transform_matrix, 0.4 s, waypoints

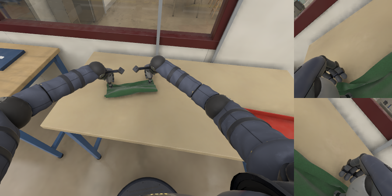R 707 -116 22, 2 0 -100, 100 9 2, 32, tips 15 24 124, 21 70 125, 4 70 125, -13 70 121, -28 72 109. L 706 110 23, 2 0 -100, -100 8 -2, 32, tips 15 -23 124, 21 -70 125, 4 -70 125, -13 -71 122, -28 -72 109. Base. Camera 125 -12 588, 61 -10 -79, -16 -99 0
right matrix: -0.093 0.995 0.018 0.707 0.996 0.094 -0.001 -0.116 -0.003 0.017 -1.000 0.022; gripper: 0.032; thumb: 0.015 0.024 0.124; index: 0.021 0.070 0.125; middle: 0.004 0.070 0.125; ring: -0.013 0.070 0.121; little: -0.028 0.072 0.109
left matrix: -0.083 -0.996 0.023 0.706 -0.997 0.083 0.003 0.110 -0.005 -0.023 -1.000 0.023; gripper: 0.032; thumb: 0.015 -0.023 0.124; index: 0.021 -0.070 0.125; middle: 0.004 -0.070 0.125; ring: -0.013 -0.071 0.122; little: -0.028 -0.072 0.109
base: 0.000 0.000 0.000

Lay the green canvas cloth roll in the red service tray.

right matrix: -0.076 0.997 0.017 0.699 0.997 0.076 -0.001 -0.118 -0.002 0.017 -1.000 0.051; gripper: 0.047; thumb: 0.015 0.015 0.124; index: 0.021 0.079 0.125; middle: 0.004 0.079 0.125; ring: -0.013 0.079 0.121; little: -0.028 0.081 0.109
left matrix: -0.074 -0.997 0.022 0.698 -0.997 0.074 0.004 0.112 -0.005 -0.021 -1.000 0.051; gripper: 0.047; thumb: 0.015 -0.015 0.124; index: 0.021 -0.079 0.125; middle: 0.004 -0.079 0.125; ring: -0.013 -0.080 0.122; little: -0.028 -0.081 0.109
